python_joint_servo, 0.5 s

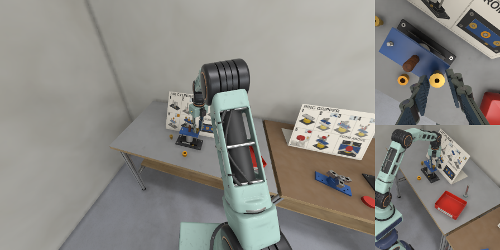R joints -17 41 -10 82 7 59 150, 594 95 162, -1 -1 -100, 57 -82 1, 34. Torso joints 423. Base. Camera 4 138 716, 75 3 -67, 4 -100 0
arm.servo_j([-0.290, 0.713, -0.183, 1.426, 0.128, 1.021, 2.613])
arm.gripper.move(0.034)
torso.move(0.423)
base.move(0.000, 0.000, 0.000)

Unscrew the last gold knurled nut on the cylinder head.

arm.servo_j([-0.206, 0.708, -0.054, 1.422, 0.029, 1.022, 2.081])
arm.gripper.move(0.020)
